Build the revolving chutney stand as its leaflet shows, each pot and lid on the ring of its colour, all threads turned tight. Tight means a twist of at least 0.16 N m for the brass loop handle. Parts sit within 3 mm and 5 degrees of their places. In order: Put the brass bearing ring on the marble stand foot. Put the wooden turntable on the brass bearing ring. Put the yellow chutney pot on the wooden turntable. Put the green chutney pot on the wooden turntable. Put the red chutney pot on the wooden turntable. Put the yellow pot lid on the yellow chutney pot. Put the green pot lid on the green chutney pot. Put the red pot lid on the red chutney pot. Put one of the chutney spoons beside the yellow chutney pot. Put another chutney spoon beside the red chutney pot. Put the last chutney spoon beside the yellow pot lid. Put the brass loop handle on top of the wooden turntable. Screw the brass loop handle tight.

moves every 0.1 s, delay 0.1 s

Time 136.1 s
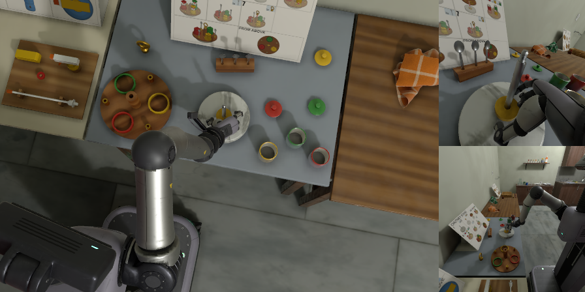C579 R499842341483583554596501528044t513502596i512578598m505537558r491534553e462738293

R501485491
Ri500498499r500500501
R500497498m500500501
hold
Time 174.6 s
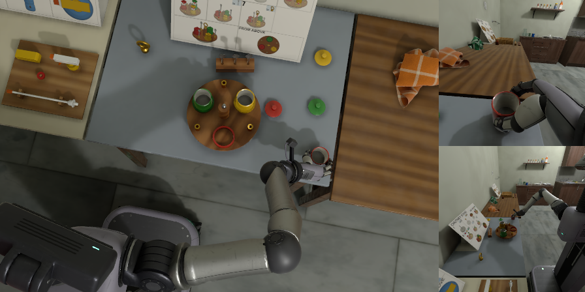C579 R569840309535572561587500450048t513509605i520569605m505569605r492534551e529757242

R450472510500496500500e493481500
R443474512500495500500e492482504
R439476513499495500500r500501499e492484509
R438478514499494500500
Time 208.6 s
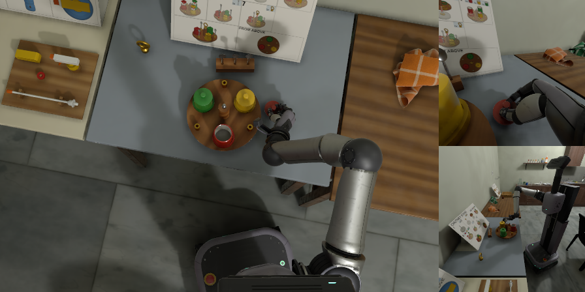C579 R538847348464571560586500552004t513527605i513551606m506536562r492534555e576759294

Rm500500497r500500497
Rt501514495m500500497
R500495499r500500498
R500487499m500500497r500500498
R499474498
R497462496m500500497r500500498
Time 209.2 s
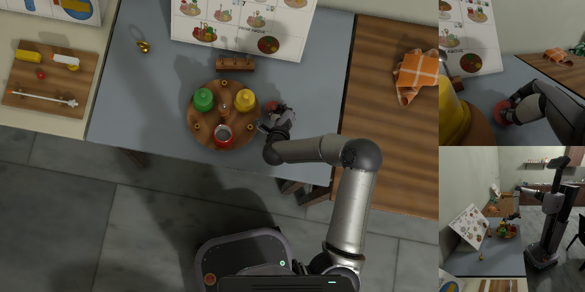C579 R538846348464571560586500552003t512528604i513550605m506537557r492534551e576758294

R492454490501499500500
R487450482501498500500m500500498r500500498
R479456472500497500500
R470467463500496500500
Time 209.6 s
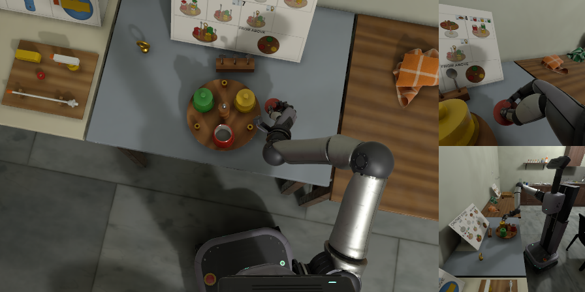C579 R536832346463571560585500552003t512528604i513550605m506537554r492534549e579748289

R462477460500495499500m500501499r500501499e484486496
R455481463500493499500e477489498
R450481469500492500500
R447479475499491500500
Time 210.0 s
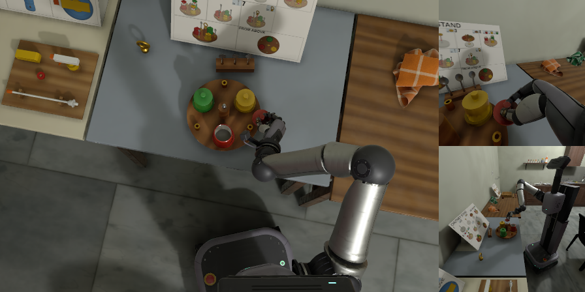C579 R525822333460571558582500557003t512528604i513550605m506537553r492534548e575741287

R448481480499491500500r500501499
R451485485500492500500
R460494489500493500500
R471504492500495500500
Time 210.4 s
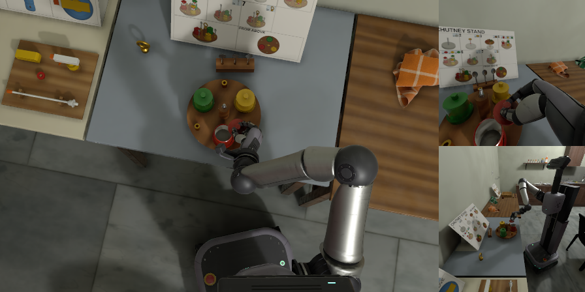C579 R509816326455572553577500564003t512528604i513550605m506538553r492535547e565737286

R483509495
R492509497
R497505499
R499502499
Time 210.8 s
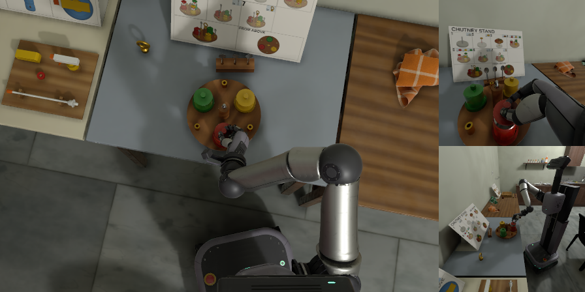C579 R500818323452572551573500568003t512528604i513550605m506538553r492535547e558739287

hold
hold
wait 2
R500503500500500502500
R500507501
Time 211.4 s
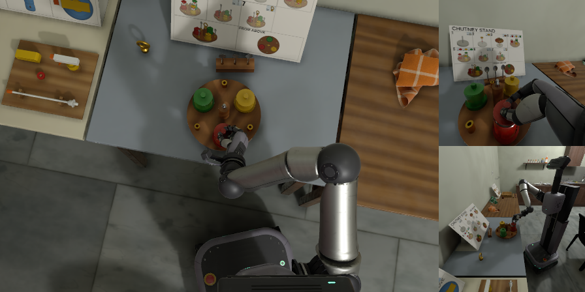C579 R499818323452571551573500568003t512528604i513550605m506538553r492535547e558739287

R500511501500500502500
R500511501
R499509500
R499506499
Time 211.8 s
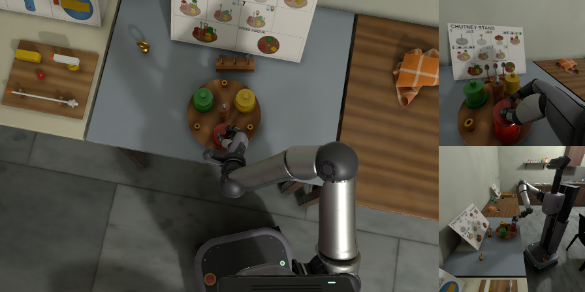C579 R499822324450570551573502568003t512528604i513550605m506538553r492535547e558742288

hold
R500501499
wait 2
Rt501507498i501493498
Rt500501500i500500501
R500496498t500499500i500502500
R502487497t500497500i500503500
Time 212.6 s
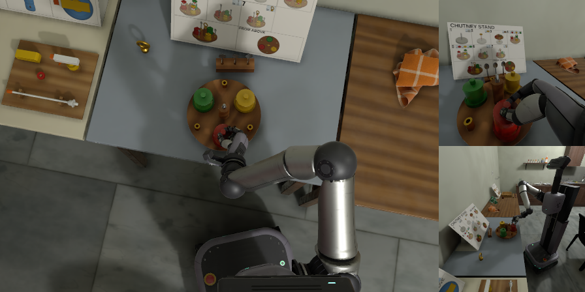C579 R499823323450570551573502568004t513527604i513550605m506538553r492535547e557742289

R503475498t500496500i500503499
R505463502t500494500i500506500m500500502r500499502
R509466516t500499500i500502500m500499504r500499504
R516479536501499501500m500500505r500498505
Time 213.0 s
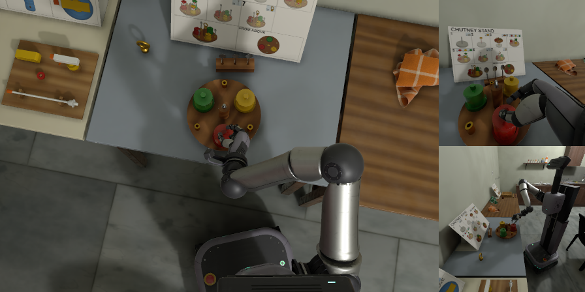C579 R500816323450570551573502568010t513523604i513554605m506538553r492535547e561738286

R522496553t500501500i500499500m499500505r500499505
R525508562502498501500m499500505r500500504
R526514563m500499503r500500503
R526518562502498500500m500500503r500500502
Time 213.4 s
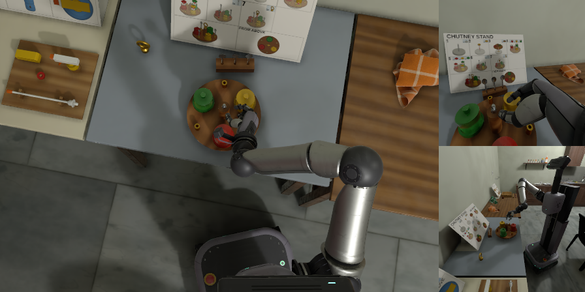C579 R507812338449569551572502569010t513523604i513555605m505537560r492534553e569738286

R526520561
R526521561502499500500m500500501
R524522557502499501500
R521522551502499501500
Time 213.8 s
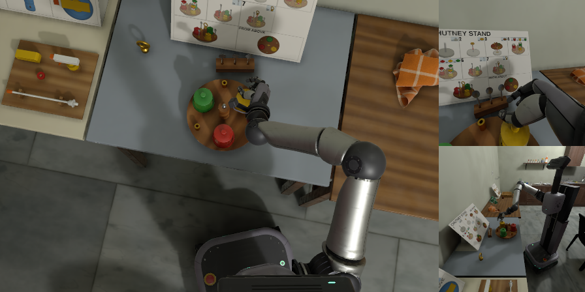C579 R515819360448569551571501570010t513523604i513555605m505537562r492534555e573746290

R517522541
R513522532501499500500
R508524522
R505528513
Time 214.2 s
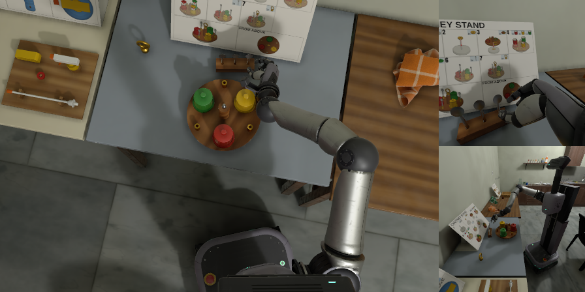C579 R522826376447567551570501571010t513523604i513555605m505536562r492534555e572755293

R499527507
R494523507501500500500
R490514508
R487507510
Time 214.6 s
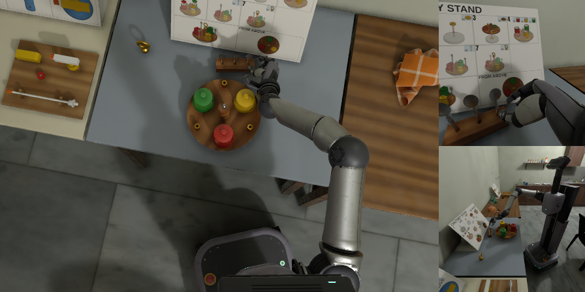C579 R522835380447567551570501572010t513523604i513555605m505536562r492534555e569763296

R489502509
hold
R497499501
hold
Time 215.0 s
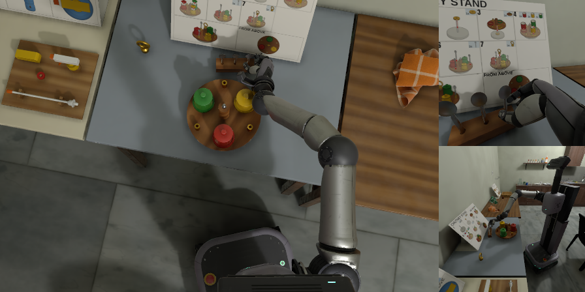C579 R519838383447567552570500572010t513523604i513555605m505536562r492534555e565766297

hold
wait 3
R499497500
R499496500t500504500i500496500
R499495500t500505500i500495500
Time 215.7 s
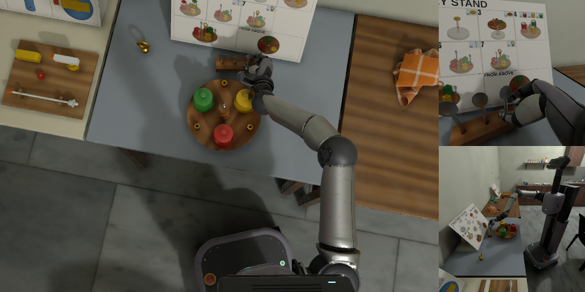C579 R519838383447567552570500572010t513523604i513555605m505536562r492534555e565766297

R500497499i500495500
Rt500504500i500495500
Rt500504500i501495500
Rt500504500i501495500
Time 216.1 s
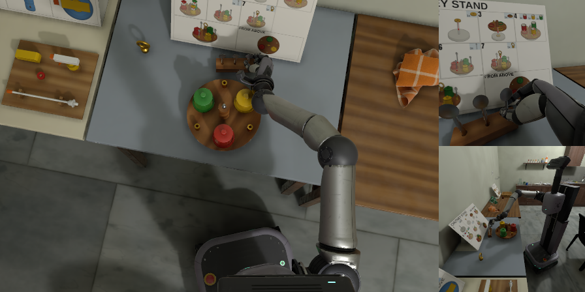C579 R519837384447567552570500572003t513528604i513550606m505536562r492534555e565766297

Rt500504500i501494500
Rt500501499i500498499
Rt500506498i501494497m500500499r500500499
Ri501494497m500500497r500500497
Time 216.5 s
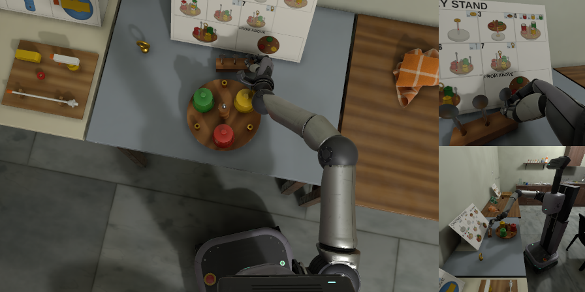C579 R519837384447567552570500572000t513530605i514546606m505536562r492534555e565766297

Rt501508498i501494498
Rm500500497
Rm500500497r500500498
Rt501506498i501493498r500500498
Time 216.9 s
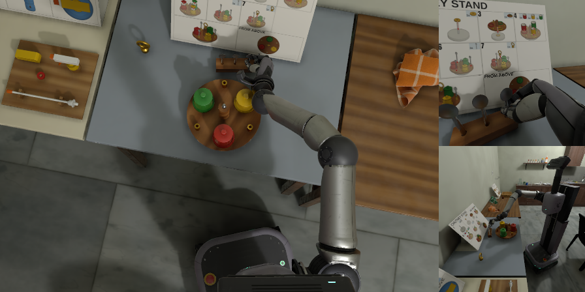C579 R519837384447567552570500572000t513531604i514546605m505537560r492534552e565766297

hold
Rm500500498r500501498
R499497499
R499490499e505496499
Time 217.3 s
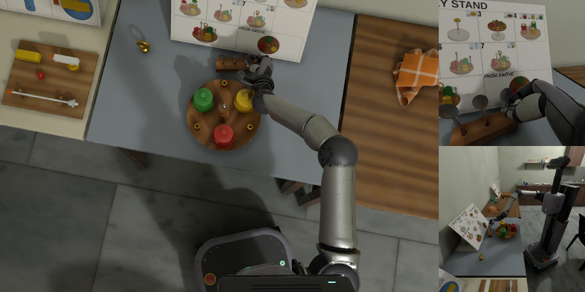C579 R519837384447567552570500572000t513531604i514546606m506537556r492534550e565766297

R499481499
R499471498500499500500
R496465495500498500500
R487465486500492500500
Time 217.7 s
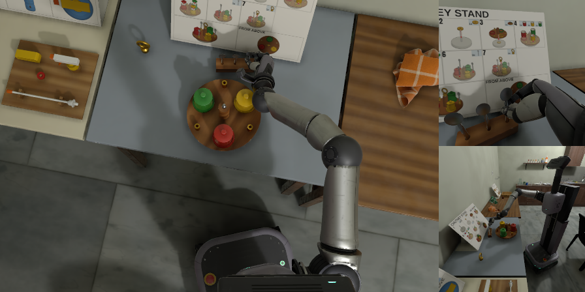C579 R519830383446567551569500572000t513531604i514546606m506537556r492535549e566763296

R476468475500485499500
R469474467500479499500
R466477464500478499500
R468483466500479499500
